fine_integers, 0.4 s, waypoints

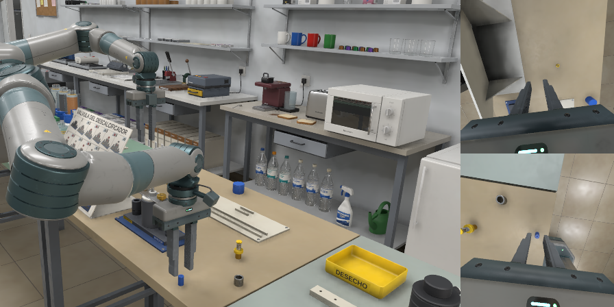R 288 -558 49, -1 0 -100, -100 0 1, 32. L 539 -3 202, 0 0 -100, 100 0 0, 32. Base. Camera -245 -1275 590, 66 70 -28, 74 -67 5
28816,-55783,4853,22199,-22129,-47,3238,53929,-326,20159,-22201,-22219,-28,3177,0,0,0

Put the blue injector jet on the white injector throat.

28848,-55752,2505,22209,-22133,-27,3182,53922,-338,20158,-22211,-22220,-27,3177,4,-8,4
